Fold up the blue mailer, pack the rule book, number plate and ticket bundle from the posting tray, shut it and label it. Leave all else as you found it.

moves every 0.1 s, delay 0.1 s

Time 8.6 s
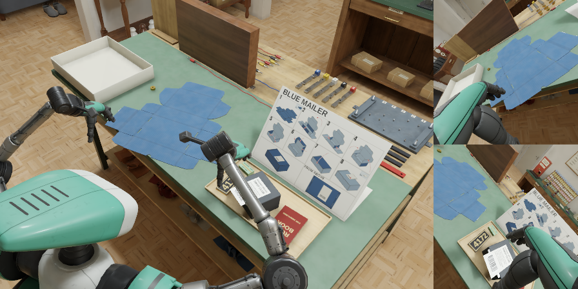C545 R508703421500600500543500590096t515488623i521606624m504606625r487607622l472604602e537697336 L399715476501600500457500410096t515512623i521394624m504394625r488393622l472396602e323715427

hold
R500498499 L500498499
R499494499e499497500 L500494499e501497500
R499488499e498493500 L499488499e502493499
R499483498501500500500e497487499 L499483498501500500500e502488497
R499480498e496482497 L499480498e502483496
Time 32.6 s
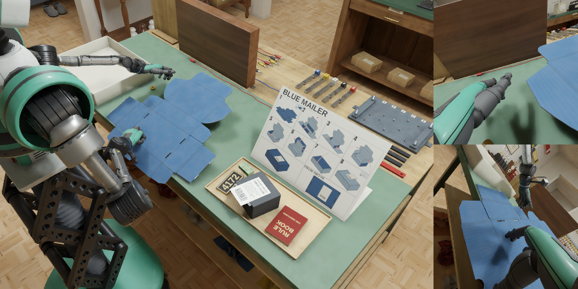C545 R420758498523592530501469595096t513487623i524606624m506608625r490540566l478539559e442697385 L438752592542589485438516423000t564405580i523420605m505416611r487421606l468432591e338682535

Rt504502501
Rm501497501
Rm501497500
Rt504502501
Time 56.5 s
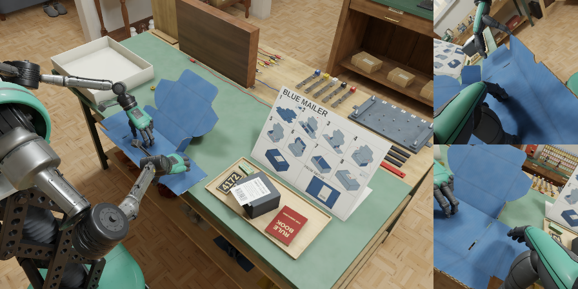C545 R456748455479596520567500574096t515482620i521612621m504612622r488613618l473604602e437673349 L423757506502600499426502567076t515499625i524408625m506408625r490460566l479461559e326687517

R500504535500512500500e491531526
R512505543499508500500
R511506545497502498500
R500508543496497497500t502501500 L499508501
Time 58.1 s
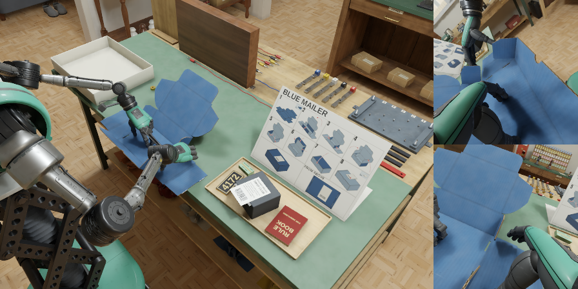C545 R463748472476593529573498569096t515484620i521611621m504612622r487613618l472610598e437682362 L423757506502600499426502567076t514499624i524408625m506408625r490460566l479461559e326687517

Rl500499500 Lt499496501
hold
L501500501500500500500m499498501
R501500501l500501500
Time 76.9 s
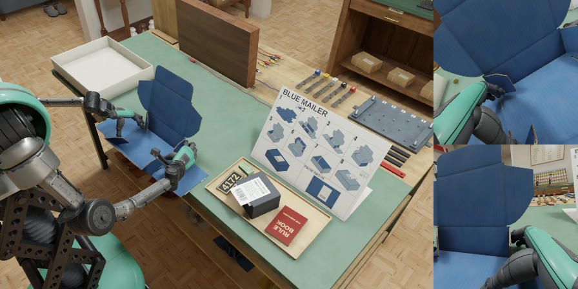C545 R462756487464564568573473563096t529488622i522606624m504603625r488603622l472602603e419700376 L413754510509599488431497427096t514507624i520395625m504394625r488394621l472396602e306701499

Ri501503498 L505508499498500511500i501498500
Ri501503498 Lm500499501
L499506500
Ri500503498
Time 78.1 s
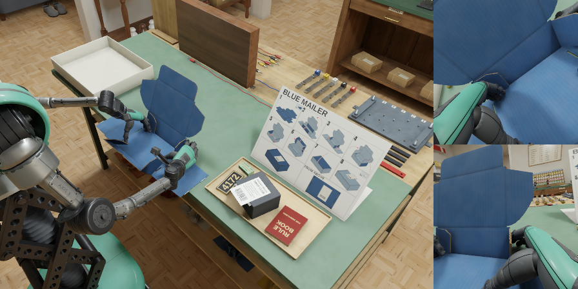C545 R462756489466564569574473562096t530485621i521606624m504603625r488603622l472602603e419700377 L418755510494599489430488430094t516507624i521395624m503401626r488394621l472396602e318701499

Rt484511503 L495497504499500489500i500501500m503487499
L485493511499500486500i500502501m502490499
Ri501504497 L474490523497500487500i500501501m500496498
L466491533495500490500i500499501m499499499
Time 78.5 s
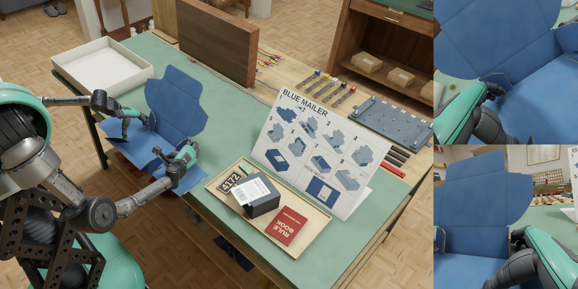C545 R464756489466564569575474561096t532483620i521606624m504603625r488603622l472602603e419700378 L415753514508599488429497430096t516507624i521396624m506389626r488394621l472396602e310701500

L462492536496500491500t500503500m499504500
L459494529502499493500t499504500m499505501
R498506503 L456497518509499494500t499504500m499505501
L454500505517498495500m499503500
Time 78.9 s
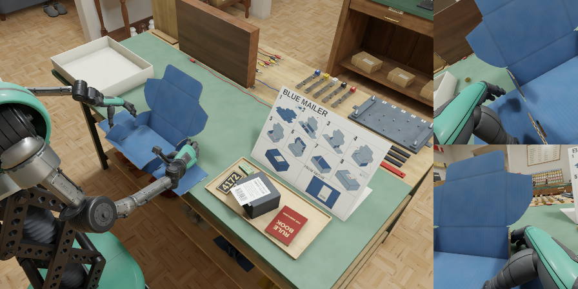C545 R463756490466564569575473561096t532483620i522606624m504603625r488603622l472602603e419700378 L399750526520597488430506429096t515511623i521396625m505392626r488394621l472396602e290695505

L453502497523498495500
Ri500504498 L457506491525497494500e458497451
L464509489523497492500e469503433
Rt483512503 L470512489520498491500e482507419
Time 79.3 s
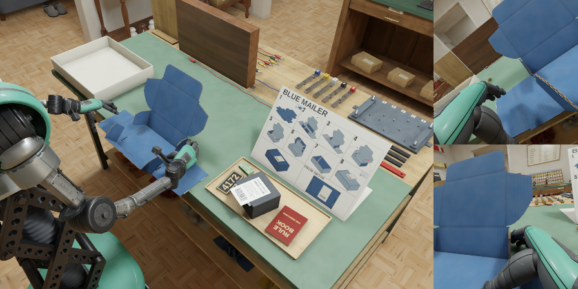C545 R463756489466564569575473561096t532483621i521606624m504603625r488603622l472602603e419700378 L381750526528594518434533433096t515512623i521396625m504394625r488394621l472396602e271691493

L478513491514499492500
L486512493510499494500e506506438
L491511495507499494500e512506447
Ri501503498 L490513495506499495500e510503461
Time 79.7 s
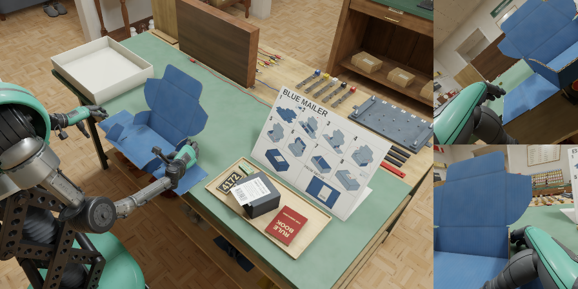C545 R463756489466564569575473561096t532485621i521607624m504603625r488603622l472602603e419700378 L372754523537585536439552440096t515512623i521396625m504394625r488394621l472396602e267693464

Rt481510502i501503498 L491513494505499495500e503500483
Rt484507502i501503498 L493510493506500495500e493496510
L492514493508500493500e488496534
Rt485506501 L486526492513499487500e497502547
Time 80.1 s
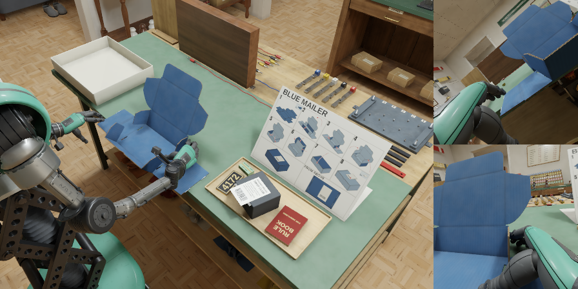C545 R463756489467563570575473561096t533489622i521607624m504603625r488603622l472602603e419701378 L369759520543579543444561444096t515512623i521396625m504394625r488394621l472396602e268693456

Rt486506501 L484535492517500483500e515512539
Rt487504501i500503498 L491535497516501483500
Rt485504502i500503498 L500534502513501487500
Rt484505502i500503498 L505532505511500489500
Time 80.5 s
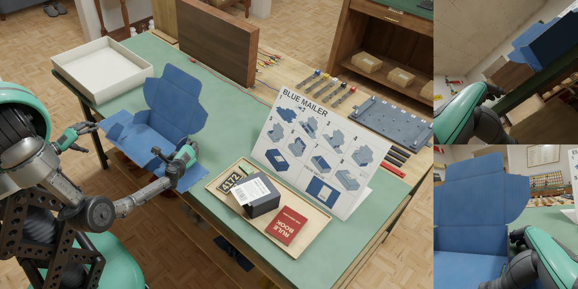C545 R463757490467564570575472560096t533490622i521606624m504603625r488603622l472602603e418701379 L365771518558557558460582460096t515512623i521396625m504394625r488394621l472396602e273697471

Rt479506502i501503498 L505520504507500493500
Rt478506502i501503498 L503508503
Rt477506502i501503498
Ri501503498
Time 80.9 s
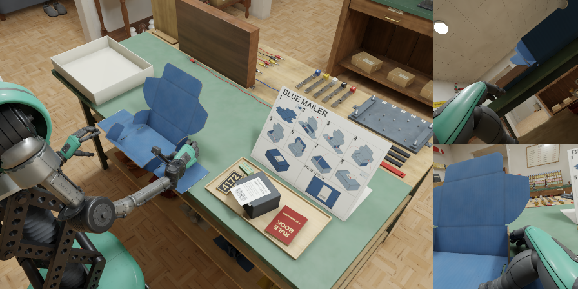C545 R463756490467563570575472560096t532490622i521606624m504603625r488603622l472602603e418701379 L366777519563546562467589468096t515512623i521396625m504394625r488394621l472396602e288704474

Rt477506501i501503498
Rt476506501i501503498
Rt477505501i501503498
Rt477506501i501503498 L501500500
Rt476506501i501504498
hold
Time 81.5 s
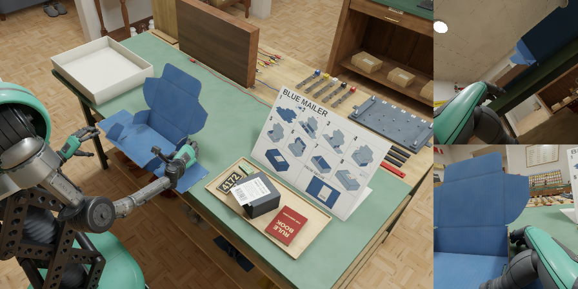C545 R463756490467563570575473560096t531491623i521606624m504603625r488603622l472602603e418701379 L366777519563547562467588467096t515512623i521396625m504394625r488394621l472396602e288704474

Rt475506500
Rt474506500i502504498
Rt474506500i502504498
Rt473506500
hold
Rt472506500
hold
Rt471507500
Rt471507499
Rt471507499
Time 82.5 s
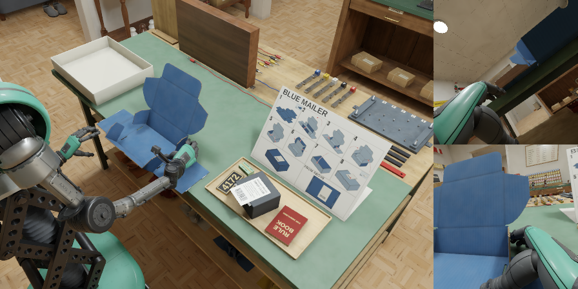C545 R463756490467563570576473560096t530491623i521606624m504603625r488603622l472602603e418701379 L366777519563547562467588467096t515512623i521396625m504394625r488394621l472396602e288704474

Rt470507499i503503498
Ri503503498
Rt471507499i503503498
Ri503504498
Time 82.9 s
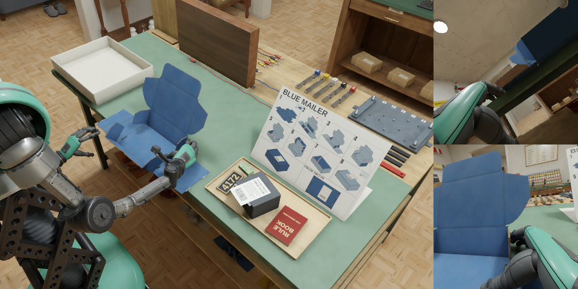C545 R463756490467563571576473559096t529491624i521606624m504603625r488603622l472602603e418701379 L366777519563547562467588467096t515512623i521396625m504394625r488394621l472396602e288704474

hold
Rt470507498
Rt473506499
Rt472506499
Rt476506499i502503498
Ri502503498
Rt477505500i502503498
Rt478505500i502503498
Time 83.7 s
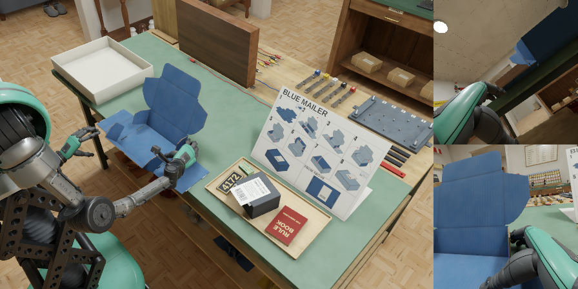C545 R463756490467563571576473559096t530491623i522606624m504603625r488603622l472602603e418701379 L366777519563547562467588467096t515512623i521396625m504394625r488394621l472396602e288704474

Rt479505500
Rt479505500i501503498
Rt480505500i501503498
Rt481504500i501503498
Rt482504500i501503498
Rt483504500i501503498
Ri500503498
R500506500501499496500t482505502i500502499m500496500r500497500l500501500 L502501501
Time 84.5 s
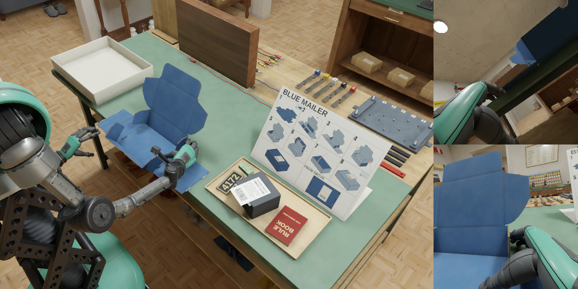C545 R463756490467563570575472560096t532491623i522606624m504603625r488603622l472602603e418701379 L366777519563547562467588467096t515512623i521396625m504394625r488394621l472396602e288704474

R499504501503497494500t483512504i499495502m500497501r500495500l500497502 L505500505
R498503502504496493500t484527504i499487504m500493501 L509500510500499500500
R498503502505495492500t486543501i500479504m500491500 L510500513500498500500
R499502502505495492500t487543498i500479504m500490500 L511500513
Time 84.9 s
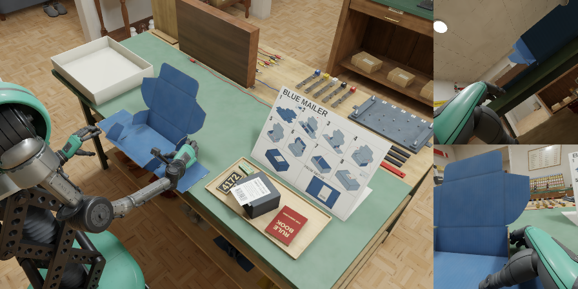C545 R463756490467562571573468561089t532497625i520603625m504599626r488599622l472600605e416702380 L368777521563547562467588467096t515512623i521396625m504394625r488394621l472396602e289704474

R497501503505495492500t490525495i501484502r500499500l501498501 L511499513500498500500
R497499503505495494500t496515492i501476495m500479498r500493500l501494503 L509499511
R498498501t497500497i501486495m500484498r500488500l501489504 L505500506
R499498500502499498500t497499500i500489496m500483499r500484500l500485503
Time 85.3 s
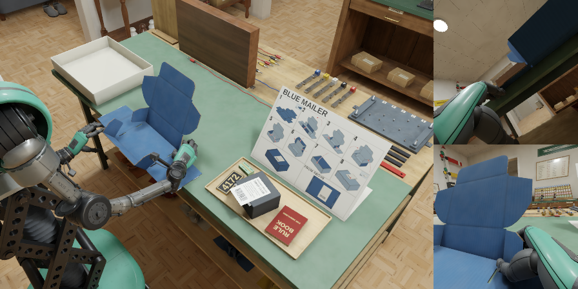C545 R462756491468561573565458563027t519539622i520577628m504586626r488597622l472597606e413703385 L372777526561547564468588466096t515512623i521396625m504394625r488394621l472396602e293705476

Rt496495502i500497499m500491500r500483500l500484501
Rt497495502i500499500r500483500l500484500
Rt497494501m500498500r500484500l500486500
Rt498495502i501501501
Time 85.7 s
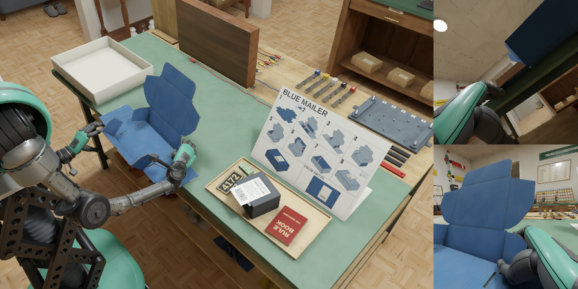C545 R462756491468560573564456563017t518536622i520568624m504568624r488576622l473577609e413703385 L373777526561547564468588466096t515512623i521396625m504394625r488394621l472396602e293706476

Rt498495502i501502501m500501501 L499499499
hold
Ri501500500r500499500l500498500
Ri500499500m500499500r500498500l500498500
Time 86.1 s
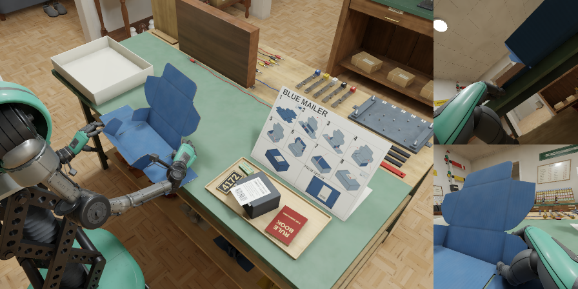C545 R462756491468560574564456563022t517533624i521570625m504568625r488565622l473568609e413703385 L372777526561547564468588466096t515512623i521396625m504394625r488394621l472396602e293705476

hold
hold
Rm500499500l500498500
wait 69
Le498498509
Le499497516
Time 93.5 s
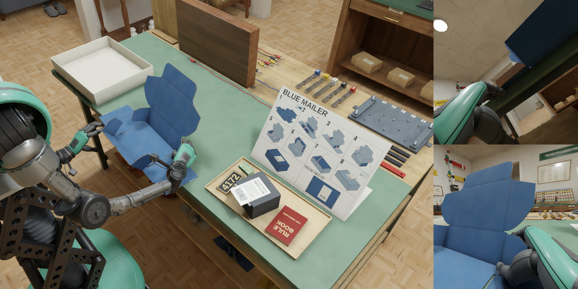C545 R462756491468560574564456563021t517532624i521570625m504567625r488564622l473566609e413703385 L372777526561547564468588466096t515512623i521396625m504394625r488394621l472396602e293705476

L499500501e500497518
Le501497516
Lt500498501i499500500r500501500e502497516
L490498498497504503500t500490501i500506500m500506500r500507500l500504502
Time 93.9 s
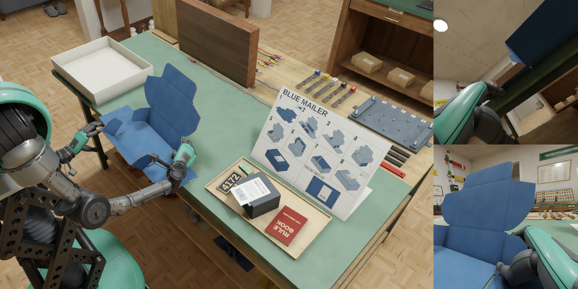C545 R462756491468560574564456563021t517532624i521570625m504567625r488564622l473566609e413704385 L372777526561547564468589466096t515512623i521396625m504394625r488394621l472396602e293704483

L476492494493512508500i500511500m500512500r500512500l500508504e458476527
L472484492489513512500i500505500m500512500r500511500e442463532
L481473495487508515500t500495500i500504500m500505500r500505500l501506503
L493464497485503518500i500502500r500502500
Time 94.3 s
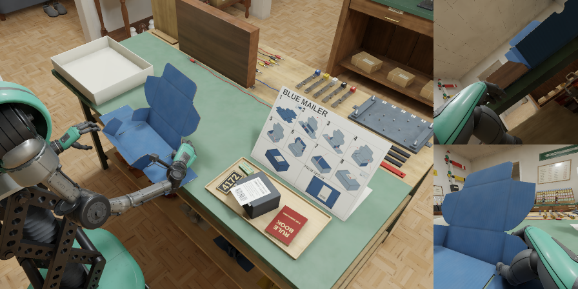C545 R462756491468560574564456563021t517532624i521569625m504567625r488564622l474565609e413703385 L364773524562560550453580462081t515502624i521405625m504406625r488406621l472403606e279696493

L500456498484501521500t500489501i500507500m500501500
Rl499500500 L506454499483502521500t500498500i501500500m500501500
L513456502484504520500t500501500i500499500m500502500
L518460505486506518500
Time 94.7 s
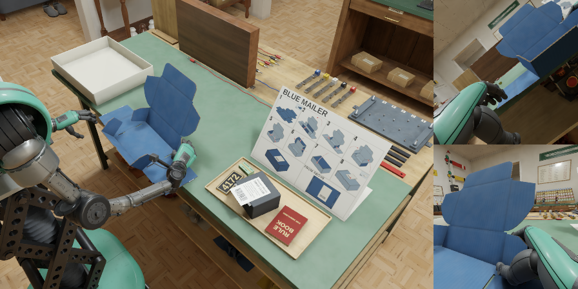C545 R462756491468560574564456563021t517532624i521569625m504567625r488564622l474565609e413704385 L363757523541585532432552448073t515495625i521409625m504407625r488407621l473406607e263676504

L523465508488509516500
L527469511490512514500
L529472513491513513500
L528473513491512512500
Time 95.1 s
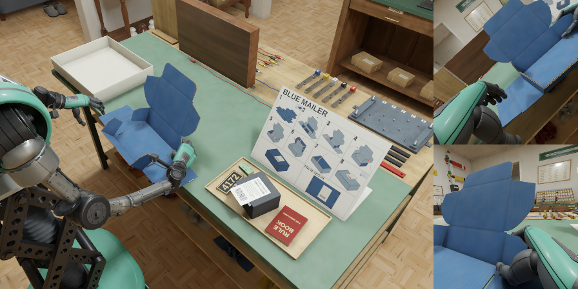C545 R462756491468560574564456563021t517532624i521569625m504567625r488564622l473565609e413704385 L372743526524596514416528453076t515498624i521408625m504408625r488407621l473406607e265663518

L528474512491512511500
L529477509492515511500
L533479506493520510500
L533485499495525507500
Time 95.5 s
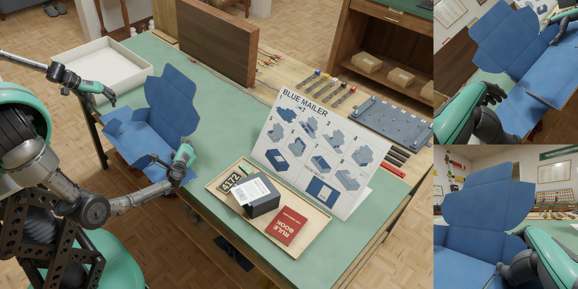C545 R462756491468560574564456563021t517532624i521569625m504567625r488564622l473565609e413704385 L384734530510600499405509469076t515498624i521408625m504408625r488407621l473406607e274659526

L531491492498528504500e531508512
L528497487501529502500
L527500486502530501500
L526502485502530500500
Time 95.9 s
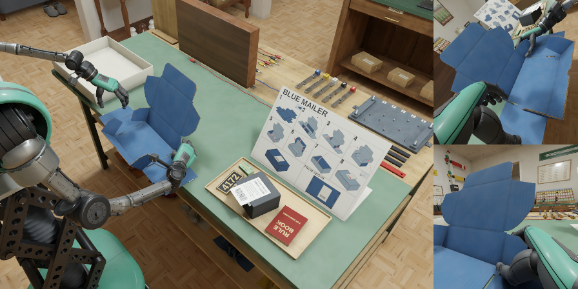C545 R462756491468560573564456563021t517532624i521569625m504567625r488564622l473565609e413704385 L396730526502600496400503508076t515498624i521408625m504408625r488407621l473406607e287663531

L526502485502530500500
L526506485502529500500
L527511483502527500500
L528520481501524500500
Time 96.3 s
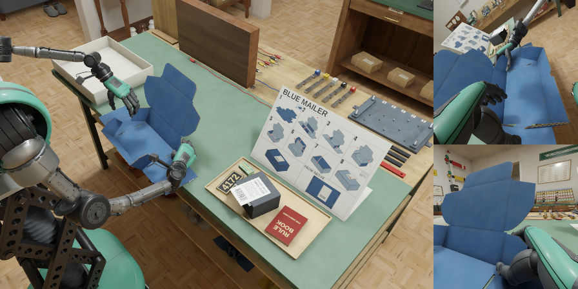C545 R462756491468560574564456563021t517532624i521569625m504567625r488564622l473565609e413704385 L407733520501600498412502548076t515498624i521408625m504408625r488407621l473406607e302669532

L530528480501522500500
L525538483500517500500
L518544488500511499500
L509544494500505499500
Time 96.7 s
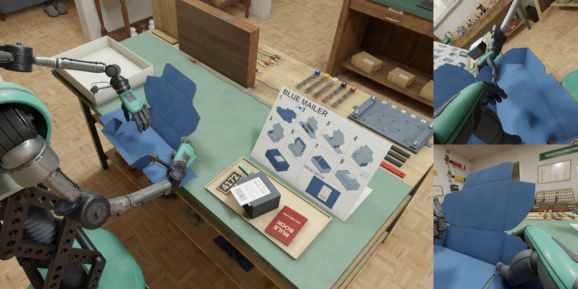C545 R462756491468560574564456563022t517532624i521569625m504567625r488564622l473565609e413704385 L418745513500600499429501570076t515498624i521408625m504408625r488407621l473406607e320677528

L503538498
L501525501
L500511501
L498507501501500500500
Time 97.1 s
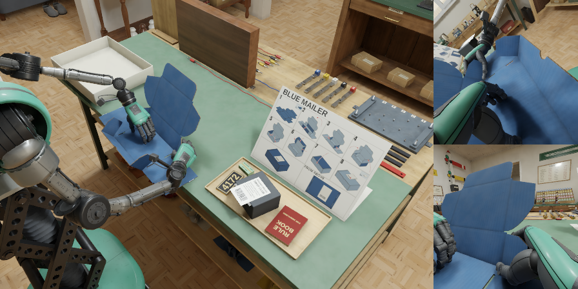C545 R462756491468560574564456563021t517532624i521570625m504567625r488564622l473566609e413704385 L420757511501600498431502572077t516500624i521408625m504408625r488407621l473406607e327682522

hold
Lt499498500m500499501
R501500501t498492502i500504501m500506501r500505501l499504501 Lt498498500
R501499501t498476503i500519502m500521502r499518503l497517501
R501498501t498461500i500531500m500532501r500532501l498529497
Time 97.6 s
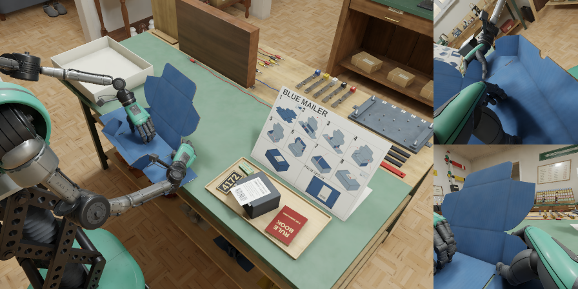C545 R462756491468560574564456563023t517531624i521571626m504568625r488564622l473567610e413703385 L420757511501600499431502572077t516500624i521408625m504408625r488407621l473406607e326682522

R500498500499500501500t498463499r500529500l498529494 Lt498497500m499498501
R498501499t495461494i500517497m500518498r501519499l501517494
R497501499498501501500t491468491i501510496r500513498l502509496
R496502499t489470490i501510497m500505499l501505497 Lt497497501
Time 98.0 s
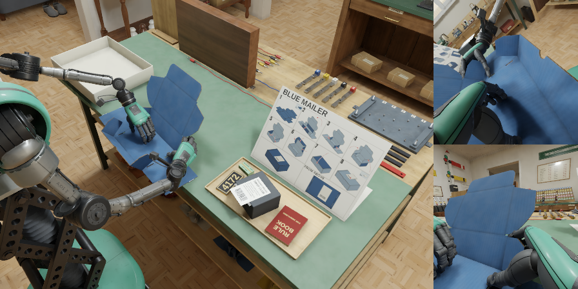C545 R462754491468560573565457563080t523504627i520599626m504600626r488598623l471599605e413703384 L420757511501600499431502572077t516500624i521408625m504408625r488407621l473406607e326682522

R496502499498501500500t487473489i502509496
R496502499498501500500t488488496i502503499m500499500r500499499
R495502499498500500500t491504501i502498501m500496500r500494500l500496502 Lt497496500
R495502500498500500500t493516502i502493502m500493500r500501500l501500500 Lt497496500
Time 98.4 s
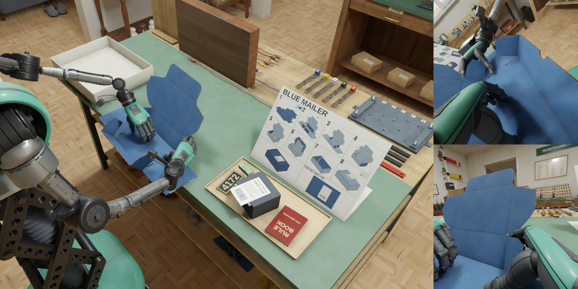C545 R461754491468561573568461562092t523495624i519599626m504604625r487605622l472603603e413703381 L420757511501600499431501572077t516500625i521408625m504408625r488407621l473406607e326682522

R495502500498500500500t494513502r500495500l500495503
R495501500499501500500t495507501i501496501m500499500r500504500l500502499 Lm500498502
R496501502499501500500t496498500i500503499m500503500
R495501502499501501500i500499499m500498500r500492500l500493503 Lt497496500
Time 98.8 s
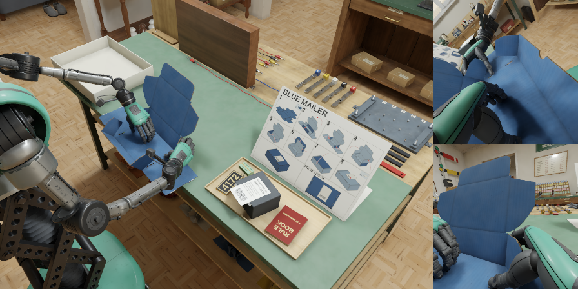C545 R459753490468562571569463563077t518505627i520595627m504598625r488601622l472601604e414703378 L420757511501600499431502572077t515499624i521408625m504408625r488407621l473406607e326682522

R495501502499502501500t498493499i500499499 Lm500497501
R494502502499502501500t499491499m500497500
R493502502498501501500r500496500 Lt497495500
R492502502498501502500t500490498
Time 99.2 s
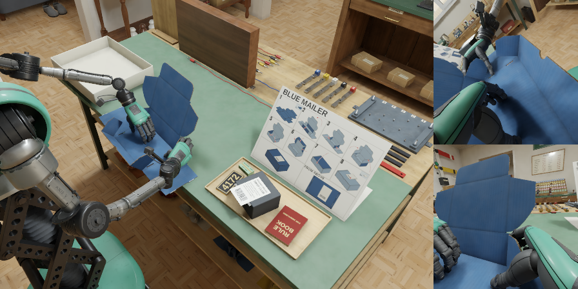C545 R459753490469563571571466562075t515506627i520595626m504597625r488594622l473591609e415702376 L420757511502600499431502572077t515499624i521408625m504408625r488407621l473406607e326682522

R492502502t501490498i501500500 Lm499497501
R492501502499501502500
R491502501498502502500i501500500 Lm499496501
R492501502t503489498
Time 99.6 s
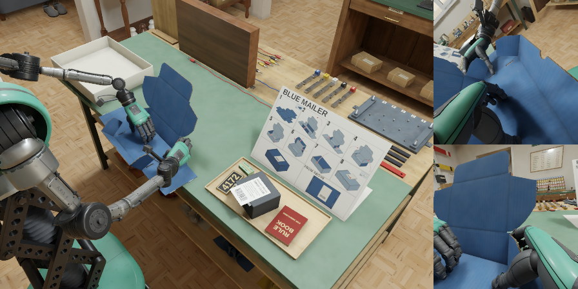C545 R457753490468564570572469561077t512505627i520596626m504597625r488592622l473590609e417701374 L420757511502600499431502572077t514499624i521408625m505409625r488407621l473406607e326682522

R491501502499501502500 Lt498495501
R491501502498501502500
R491501502498501502500 Lm498495501
R491501502498501502500 Lt499493501
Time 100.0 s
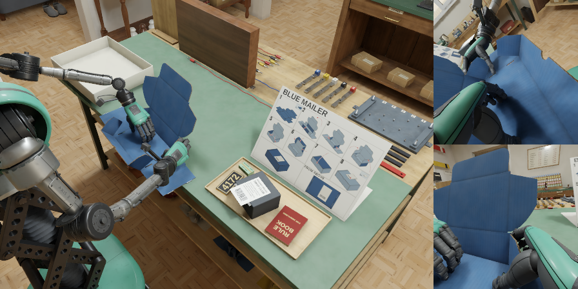C545 R456753490469565569575471560076t512506626i519597625m504597625r488592622l473590609e420699372 L420757511502600499431502572077t514500624i521408625m505409625r488407621l473406607e326682522

R493500502498501502500 Lm497494501
R497500501i501501501m500503500r500504500l499505498
Rt500495499i502504500m500508500r500513500l499512495 Lt500496500i500501500m499498500
Rt500495499i502504500 Lt501492500i500504500m500502500
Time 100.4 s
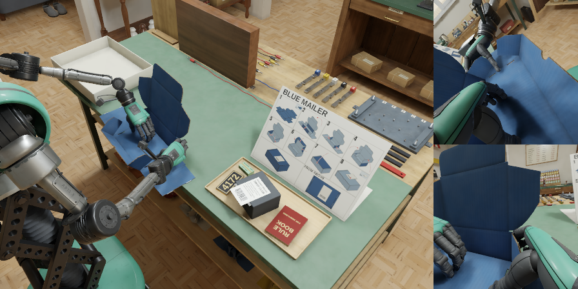C545 R454753490469566569576474559089t515494625i520599625m504597626r488592622l473591609e425695370 L419757511501600499431502572077t514499625i521408625m504407625r488407621l473406607e326682522

Ri502505499l500509496 Lt501486501i500508501m500504500
Ri501504499r500503499l500505498 Lt501484500
Ri501501499 Lt501486500i500505500
R499501502 Lt500490500i500503500m500502500
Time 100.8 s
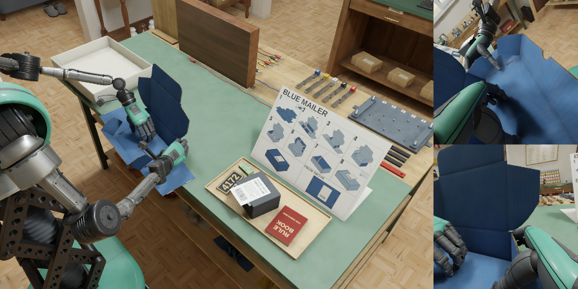C545 R454753490469566569576474559096t515489624i521607624m504604626r488605622l472602603e425695370 L420757511501600499431501572073t515498625i521410626m504409625r488407621l473406607e326682522

R499504502i501499500 Lt500494500i500501500m500501500
R500507502i501499500 Lt500497500i500499500m500500501
R499510501i501497501 Lt500499500m500499500
R499512502i500495502 L498507501i500498500
